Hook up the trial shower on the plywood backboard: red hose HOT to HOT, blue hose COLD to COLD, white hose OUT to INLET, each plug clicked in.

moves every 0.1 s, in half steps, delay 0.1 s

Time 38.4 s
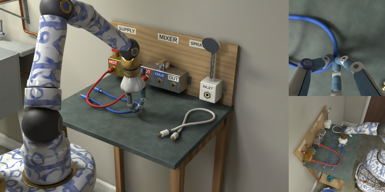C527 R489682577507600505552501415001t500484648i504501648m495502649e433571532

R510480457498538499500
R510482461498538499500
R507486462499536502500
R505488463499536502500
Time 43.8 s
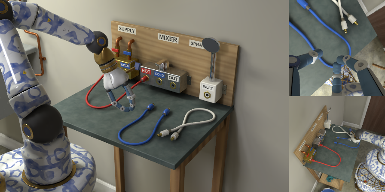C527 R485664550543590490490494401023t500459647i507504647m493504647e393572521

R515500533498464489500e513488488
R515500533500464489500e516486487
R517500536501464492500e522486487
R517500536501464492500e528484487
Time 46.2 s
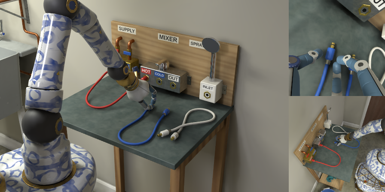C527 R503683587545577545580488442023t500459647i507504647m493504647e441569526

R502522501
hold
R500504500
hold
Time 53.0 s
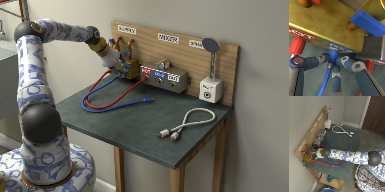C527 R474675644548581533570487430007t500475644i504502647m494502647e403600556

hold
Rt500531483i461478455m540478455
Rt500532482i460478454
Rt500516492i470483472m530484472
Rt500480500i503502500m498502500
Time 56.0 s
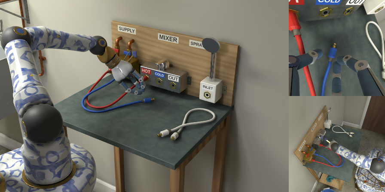C527 R493676604564576500514488402022t500459646i507504647m492503647e393605555

R500500500
hold
R500502500
R508514495500498500500
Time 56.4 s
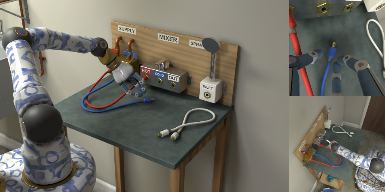C527 R494677604564577499513488402022t500459646i507504647m492503647e393605555

R516526491
R516532491500498500500
R513532494
R506528496
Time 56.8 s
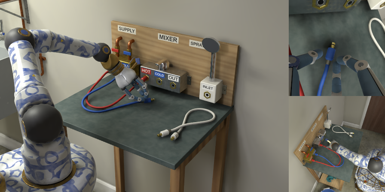C527 R497683602564577500514488402023t500459646i507504647m492503647e395607557

R503522497
R501514498
R501508498
hold
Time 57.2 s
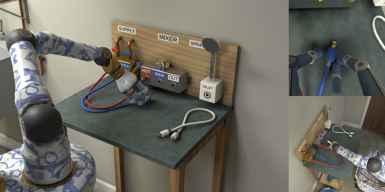C527 R497686602564577501514489402023t500457646i507504647m492503647e396607558

hold
Ri497499500m504499500
Rt500504501i496498500m505498500
Ri495497500m506497500
Rt500504500i494497499m507497499
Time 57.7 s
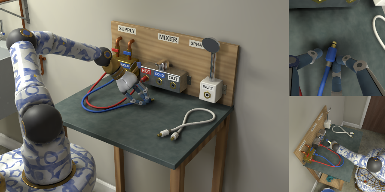C527 R497686602564577501514489402021t500459647i507503648m494502648e396607558

R500506500t500505500i493497499
Rt500505500i493498498
Rt500505500
Rt500506500m506499497
Rt500506500
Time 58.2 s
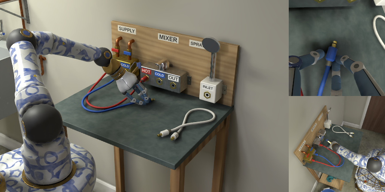C527 R497686602564577501515489402017t500463647i506502649m494501650e396607558

Rt500506500
Rt500506499
Rt500506499
R500502500t500508497i484493490m515494491
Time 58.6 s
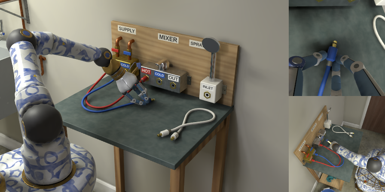C527 R497686602564577501515489402013t500469647i506501649m495501649e396607558

Rt500523491i467483473m532484474
Rt500534481i457477452m543478453
Rt500536478i455476445m545477446
Ri455477446
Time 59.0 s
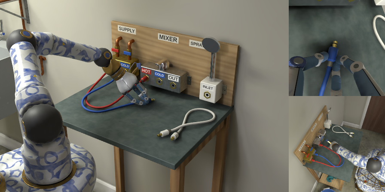C527 R497687602564577500514488402008t500473645i505501648m496500648e396608558

Rt500532482i457477450m543478451
R500496500t500526487i461479460m539480461
R502480501t500524489i463480465m536481465
R502462501501498498500
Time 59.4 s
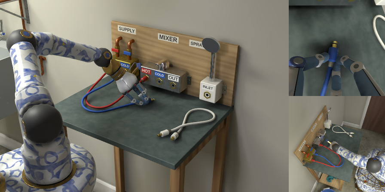C527 R497687602564577500514488402008t500474645i505501649m496501648e396608558

R504462501501490492500
R504470501503480486500
R504482501504474482500
R504486500504472482500
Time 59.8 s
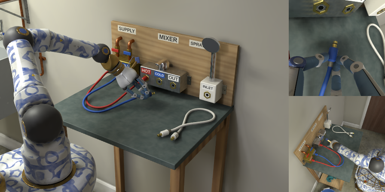C527 R498679603569572508524488404008t500473645i505501649m495500648e393603554

R506490500503472486500
R508488501503470491500
R510488502501468496500
R512488502499468504500
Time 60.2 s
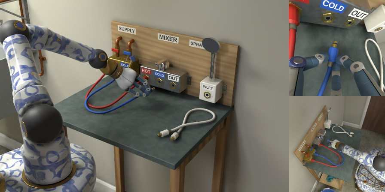C527 R500676603571566525543487411008t500473645i505501649m495500648e397592549

R515490506495468509500t500526487i461479461m538480462
R516488508491470514500
R515490512487474517500t500530484i459478455m541479455
R518490515487476517500t500533481i456477449m543477449
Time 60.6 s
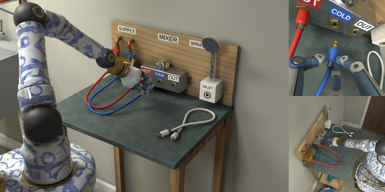C527 R502675605559572536563487423008t500473645i505501649m495500648e417578542

R520494520492484510500t500534480i456476446m544477446
R522500521
R512504515t500532482i457477450m543478450
hold
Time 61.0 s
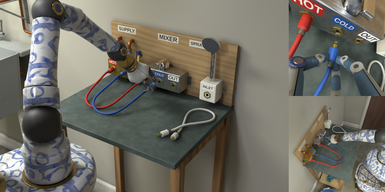C527 R506674610552577538570487430008t500474645i505501648m495500648e426577541

Rt500534480i456476446m544477446
hold
R499500502499500502500
R501498509497502503500
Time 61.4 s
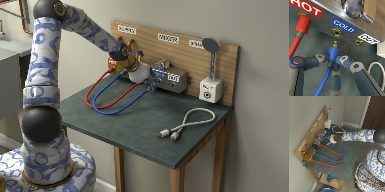C527 R506675610551577538570488430008t500474645i505501648m495500648e427577541

R504498518494506504500
R506498519494504504500
R507500515
R507498509t500532482i457477450m543478450
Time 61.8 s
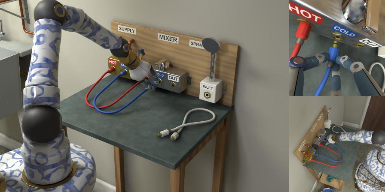C527 R507674613550580533569487428008t500474645i505501648m495500648e426580544

R505500508t500526487i461479461m539480461
R505500508t500529485i459478456m541479456
R506498507t500532482i457476449m543477449
R506498507i457477450m543478450
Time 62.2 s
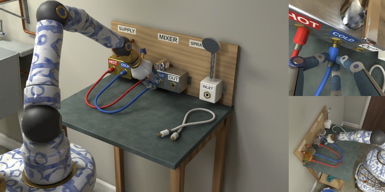C527 R508675615550580533569487428008t500474645i505501649m495500648e427581546

R505498508t500527487i461479461m539480461
Rt500529485i459478456m541479456
Rt500526488i462479462m539480462
Rt500529485i459478456m541479456
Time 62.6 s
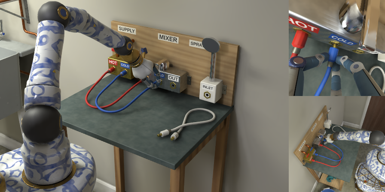C527 R509674616550580533569487428008t500474645i504501648m495500649e428582546

Rt500532482i457476449m544477449
R503500503t500534480i456476446m545477446
R507500509
R512500515
R515502518
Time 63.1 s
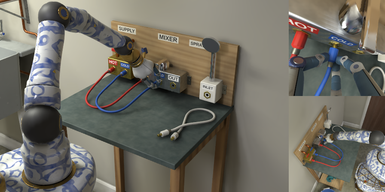C527 R510675617550580533569487429007t500474644i504502648m495501649e429583547

R517502517
R518502520t500532481
R520502522m546476445
R520502520
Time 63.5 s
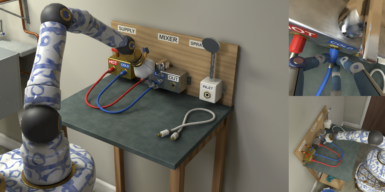C527 R511675619549580533569487429007t500476643i503503648m494502649e430584548

hold
R516504514
hold
R515504512
R505502504
R498500495
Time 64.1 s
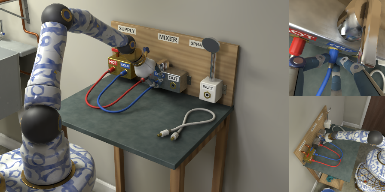C527 R511675619549580533569487429007t500476643i503503648m494502649e430584548

R498500495
hold
hold
R499498497500502500500t500496499i482489484m521490483
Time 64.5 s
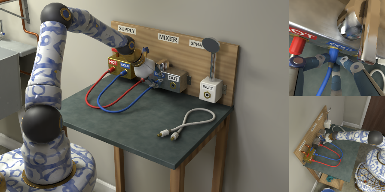C527 R511675619550580534569487429007t500476643i503503648m494501649e429583548

Rt500478500i504502498m498503498
Rt500476499m499503498
Rt500479500
Rt500498502i500501500
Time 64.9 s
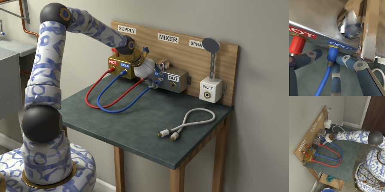C527 R510674618550580533568487428027t500451643i507504647m493503647e429583548

R501500498t500507503
Rt500509503
hold
hold
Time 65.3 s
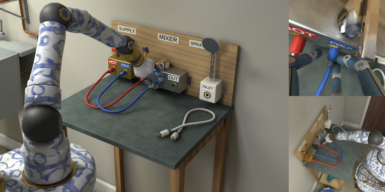C527 R510675618550580533568487428023t500459646i507504647m493503647e429583547

hold
hold
R491480484
R481458465
R471440451
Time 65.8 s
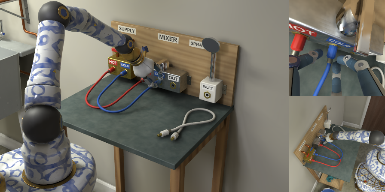C527 R508670615550580534568487428022t500459647i507504647m493503647e427580544

R465434444
R462434441
R460436441
R464444446
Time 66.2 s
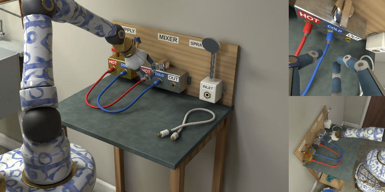C527 R500656602550579534569487428022t500459647i507504647m493503647e419569529

R470452455
R483472472
hold
R500500500
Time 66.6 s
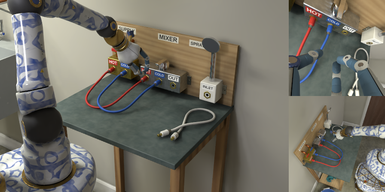C527 R496650596550580534568487428022t500459647i507504647m493503647e416565520

hold
hold
R503500499498498499500
R506502496494496498500
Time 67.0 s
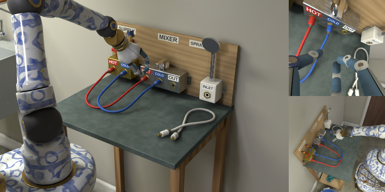C527 R496650596550580533569486429022t500459647i507504647m493503647e416565520

R510504491488494498500
R515508488482488498500
R519510483475484497500e509508516
R524514477470480495500e509510522
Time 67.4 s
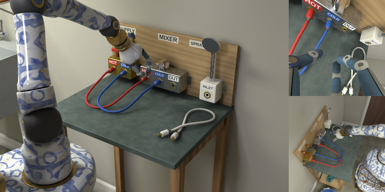C527 R499652593549583527574476437022t500459647i507504647m492503647e417566522

R527518474465474498500e514512526
R531522469461470501500e519514528
R532524465458466504500e523516530
R529526462454460509500e529516532
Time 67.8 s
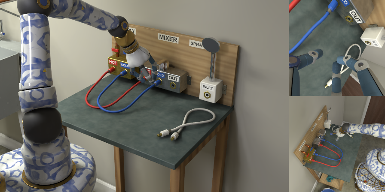C527 R505656586545588513585462464022t500459647i507504647m493503647e421569528

R529528457453456512500e534518534
R527532455454450519500e541520534
R525534454457446525500e548524532
R524534453461442530500e553526530
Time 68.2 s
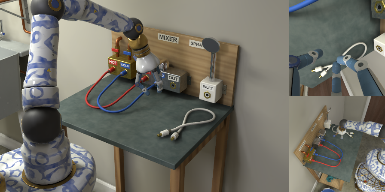C527 R511663576531595495595470509022t500459647i507504647m493503647e430573535

R520534452465440536500e559528526
R516534451470438542500e565528522
R514532452478436547500e568530519
R510530455488436551500e570530513
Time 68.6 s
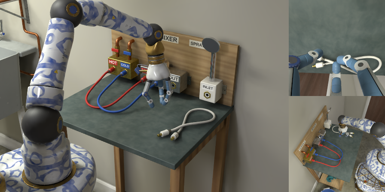C527 R514671565506598482584505555022t500459647i507504647m493503647e443579540

R508528456496436552500e571530505
R507524458503436550500e571532498
R506518460512440549500e568532495
R505514463518444549500e567530491
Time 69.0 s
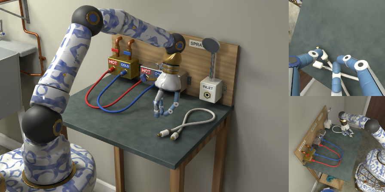C527 R514676556478595480544528586022t500459647i507504647m493503647e458586540

R504512465523448547500e565528486
R503510469527452542500e560526482
R502506471531458537500e552524481
R503502474531464533500e547524481
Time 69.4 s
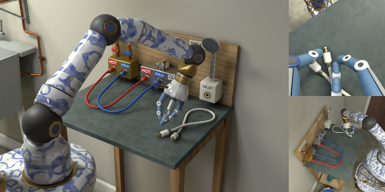C527 R514677550454588486503517599022t500459647i507504647m493503647e471591537

R504500478530468528500e541522481
R504498482528474523500e535518481
R503498486524480517500e530514483
R502498488519486513500e522510487
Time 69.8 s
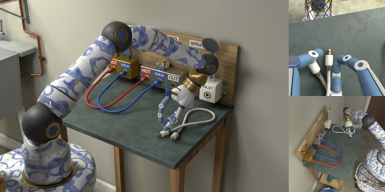C527 R515677546441580493482495598022t500459647i507504647m492503647e478595533

R501500492514490509500e514508492
R501500496
hold
R500498500500500500500
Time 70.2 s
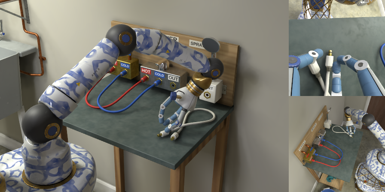C527 R515677545438578495478488597022t500459647i507504647m492503647e480596532

hold
R500500500
R497506501
R489518507
R485528512500498500500
R488532510
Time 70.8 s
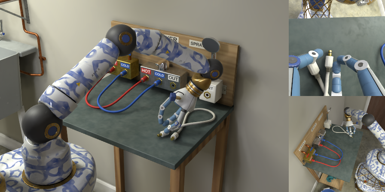C527 R513680546438578495477488597022t500459647i507504647m492503647e480597533

R493528508
R496524505
R499518504
R499510508
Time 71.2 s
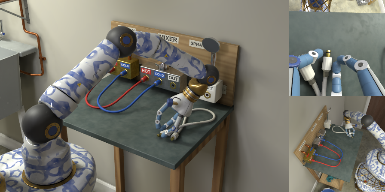C527 R512685547438578495477488596022t500459647i507504647m492503647e480599534

R501502515
R499500521
R501500522
R504500518
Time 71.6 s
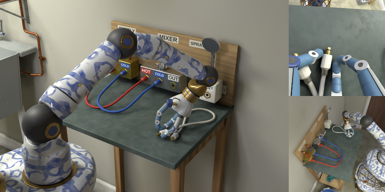C527 R512686551438578495477488596022t500459647i507504647m492503647e480600535

R510500514
R512500507t500499500
R514500503
R510502502
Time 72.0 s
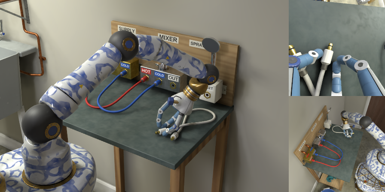C527 R514686553438578495477488597023t500459647i507504647m492503647e482603536

R506502500t500501500
hold
hold
Rt500501499
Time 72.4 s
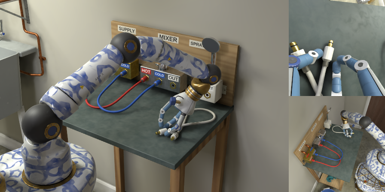C527 R515686553438578495477488597022t500459647i507504647m492503647e483604535

hold
R503500499
R507500494
R507500492t500499501
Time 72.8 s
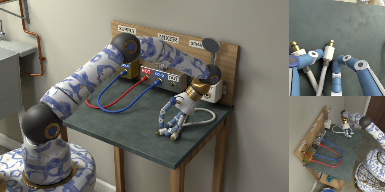C527 R516687553438578495477488597022t500460646i507504647m492503647e483604535

hold
Rt500497502
Rt500496502
hold
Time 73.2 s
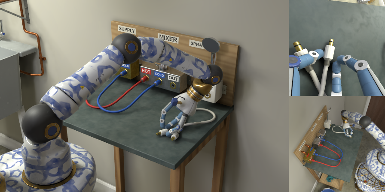C527 R516686553438578495477488597022t500460647i507504647m492503647e484604535

Rt500495501
Rt500494500
Rt500494499
Rt500495498
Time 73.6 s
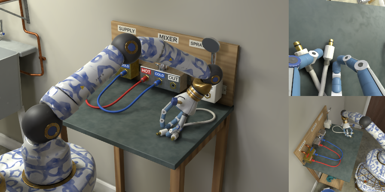C527 R516686553438578495477488597023t500457647i507504647m492503647e484604535

Rt500497498
Rt500501499
Rt500505500
Rt500508501
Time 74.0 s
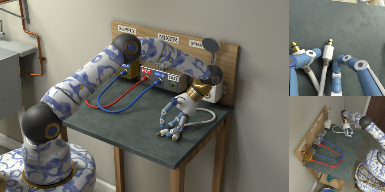C527 R516687552438578495477488597024t500457645i507504647m492503647e484604535

Rt500510502
hold
Rt500503502
R500500500t500496502
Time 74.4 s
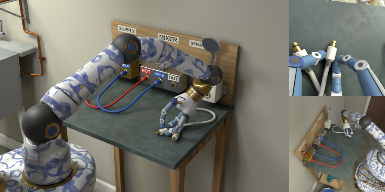C527 R516686552438578495477488597018t500466647i507504647m492503647e484604535

Rt500489500
Rt500495499i498499500m502500500
Rt500508499i496498500m504499500
Rt500506500
